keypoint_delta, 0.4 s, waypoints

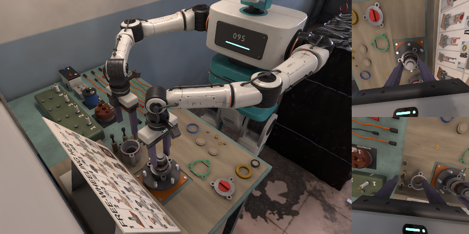R -190 655 656, 0 100 -1, 72 0 -69, 85. L -50 659 500, 0 100 0, -68 0 -73, 51. Base. Camera 1602, 1 68 73, 100 -1 0

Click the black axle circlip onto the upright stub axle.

R498504506501499502501499502 L527460505508500494492500507 B500500500
